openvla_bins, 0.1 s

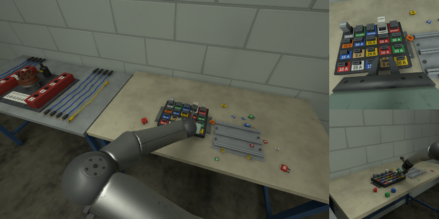R 133 80 792, 22 4 98, 95 24 -22, 27. Base. Camera 689, 0 -70 -71

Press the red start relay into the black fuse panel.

122 125 128 121 133 138 62 128 128 128
